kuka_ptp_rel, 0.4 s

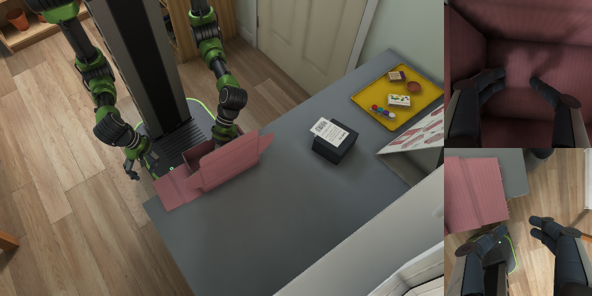R joints 11 -11 121 28 -99 89, 422 -264 803, 18 -24 -95, -14 -97 22, 36, tips 0 -26 144, 12 26 146, -12 28 146. L joints -16 0 96 35 -73 92, 518 44 741, 33 1 -94, -6 -100 -3, 39, tips 0 28 145, 12 -28 146, -12 -29 145. Torso joints 584. Base. Camera 1076 -256 1845, -47 22 -86, 55 83 -9

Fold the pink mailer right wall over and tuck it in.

R: PTP_REL {A1 3.58, A2 -5.31, A3 -2.38, A4 1.85, A5 5.62, A6 -20.95}
R: GRIP(41.6)
R: SET_thumb({thumb_x 0.0, thumb_y -4.6, thumb_z 1.9})
R: SET_index({index_x 0.0, index_y 3.3, index_z 1.3})
R: SET_middle({middle_x 0.0, middle_y 2.0, middle_z 1.0})
L: GRIP(46.1)
L: SET_thumb({thumb_x 0.0, thumb_y 1.9, thumb_z 0.5})
L: SET_middle({middle_x 0.0, middle_y -0.3, middle_z 1.2})
